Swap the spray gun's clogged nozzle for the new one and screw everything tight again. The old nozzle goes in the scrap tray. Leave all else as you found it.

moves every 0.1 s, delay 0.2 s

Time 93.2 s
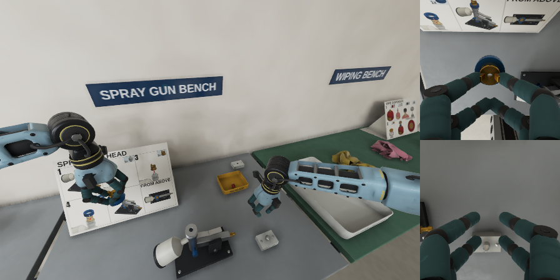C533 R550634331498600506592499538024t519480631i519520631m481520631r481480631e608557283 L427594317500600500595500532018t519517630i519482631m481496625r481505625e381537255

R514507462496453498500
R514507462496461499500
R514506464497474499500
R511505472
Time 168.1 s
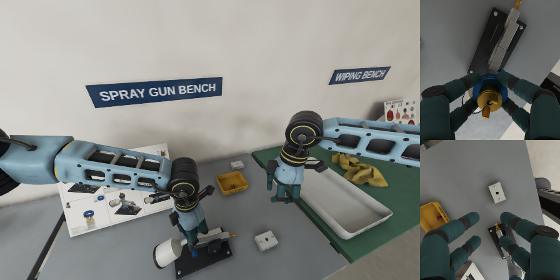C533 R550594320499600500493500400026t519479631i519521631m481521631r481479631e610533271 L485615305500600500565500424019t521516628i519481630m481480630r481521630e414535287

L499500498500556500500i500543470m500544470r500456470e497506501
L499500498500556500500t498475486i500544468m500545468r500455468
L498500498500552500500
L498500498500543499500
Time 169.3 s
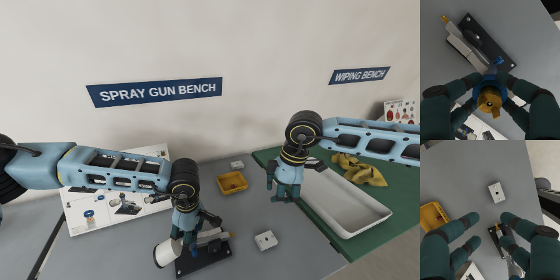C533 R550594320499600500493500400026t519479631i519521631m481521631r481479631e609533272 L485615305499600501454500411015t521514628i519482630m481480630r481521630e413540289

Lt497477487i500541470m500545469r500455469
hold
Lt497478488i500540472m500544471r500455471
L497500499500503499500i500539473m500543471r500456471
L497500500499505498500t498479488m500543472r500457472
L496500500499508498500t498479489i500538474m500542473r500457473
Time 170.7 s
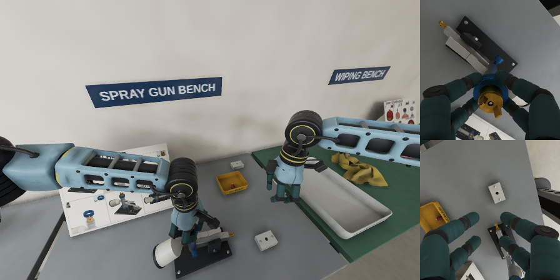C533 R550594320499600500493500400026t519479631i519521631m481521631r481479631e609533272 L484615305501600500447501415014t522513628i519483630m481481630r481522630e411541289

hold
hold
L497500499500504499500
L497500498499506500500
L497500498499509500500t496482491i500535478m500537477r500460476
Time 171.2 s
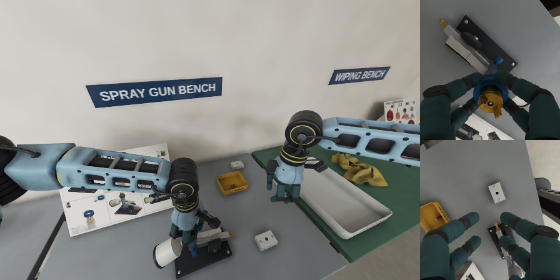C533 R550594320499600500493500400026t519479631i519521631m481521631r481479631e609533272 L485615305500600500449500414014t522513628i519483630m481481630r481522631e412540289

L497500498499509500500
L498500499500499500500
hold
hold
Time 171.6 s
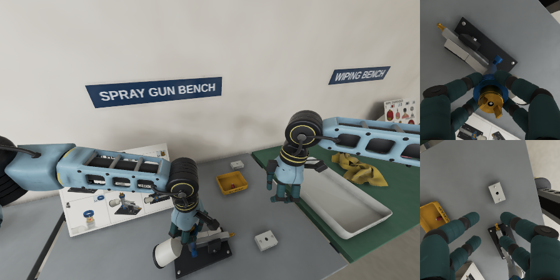C533 R550594320499600500493500400026t519479631i519521631m481521631r481479631e609533272 L484615305500600500444500417013t523512628i519483630m481481630r481522630e412541289

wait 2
L498499499t496484491i500534479m500537478r500461477
L498498499t496490495i500525487m500527486r500470486
Lt497505501i500503498m500506497r500492497
L498495499t497517503i500487501m500489501r500508500
L498487499t497519503i500484501m500486501r500510500
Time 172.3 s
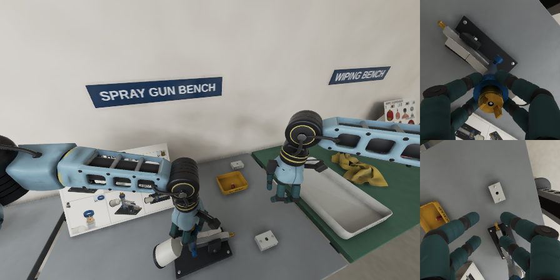C533 R550594320499600500493500400026t519479631i519521631m481521631r481479631e609533272 L485615305500600500446500416014t522514628i519483630m481481630r481522631e412541289

L498475499t497517502i500484502m500486501r500511501
L497462499500499499500t498507500i500492500m500493500r500506500
L492452500500497500500t499500500i500498500m500498500r500502500
L476454504500490500500i500501500m500501500e478483481
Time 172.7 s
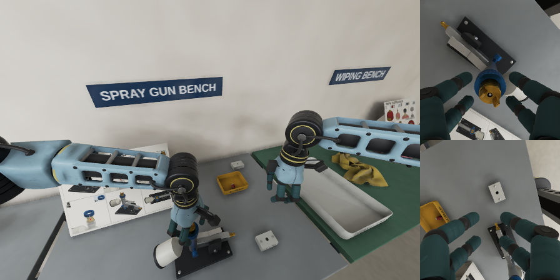C533 R550594320500600500493500400026t519479631i519521631m481521631r481479631e610533272 L485610305500600500446500416050t519534631i519468631m481468631r481532631e412539288

L458463508500483500500r500499500e466487474
L441475511500475500500
L433483512500470500500
L430488513499467500500
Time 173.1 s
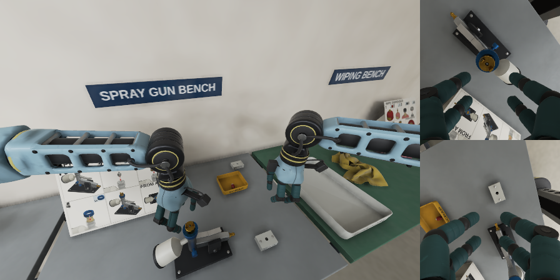C533 R550594320499600500493500400026t519479631i519521631m481521631r481479631e609533272 L476596307501600501457501410049t518532631i519467631m481467631r481533631e405534283

L431489513499466501500
L436490512499469501500
L441491511500473501500e475507470
L449493509500480501500
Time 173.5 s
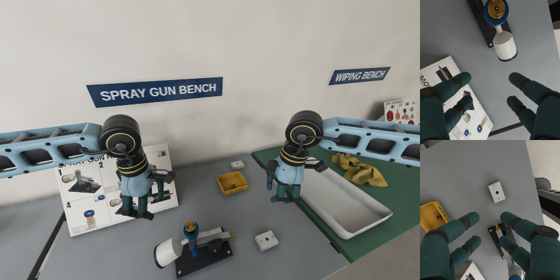C533 R551594320499600500493500400026t519479631i519521631m481521631r481479631e610533272 L454592312502600500492500400048t518532631i519468631m481468631r481532631e391536271

L457494508500485501500
L472496504
L485498502
hold
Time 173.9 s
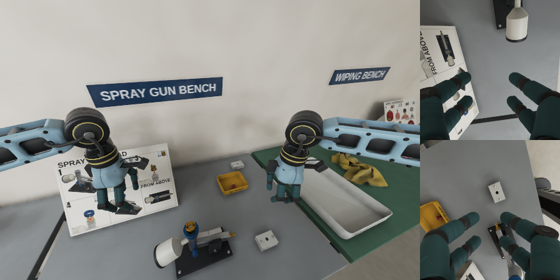C533 R551594320499600500493500400026t519479631i519521631m481521631r481479631e610533272 L438589315502600500515500401048t518532631i519468631m481468631r481532631e383539262

L499500500500499501500
hold
hold
hold
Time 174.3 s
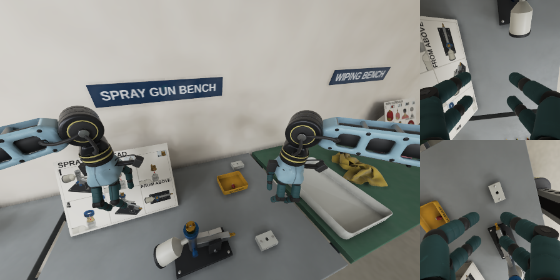C533 R551594320500600500493500400026t519479631i519521631m481521631r481479631e610533272 L435589315501600500517500401048t518532631i519468631m481468631r481532631e382540260

hold
hold
hold
hold
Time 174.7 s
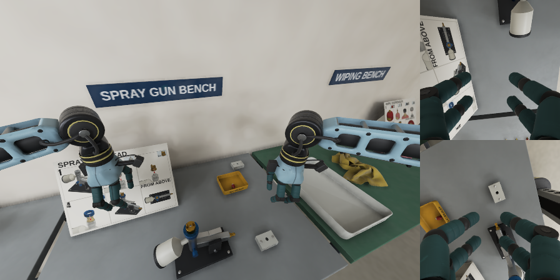C533 R551594320500600500493500400026t519479631i519521631m481521631r481479631e610533272 L435589316501600500517500401048t518532631i519468631m481468631r481532631e382539260

hold
hold
hold
hold
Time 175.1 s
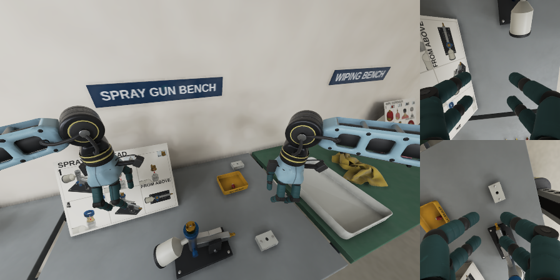C533 R551594320500600500493500400026t519479631i519521631m481521631r481479631e610533272 L435589316501600500517500401048t518532631i519468631m481468631r481532631e382539260

done
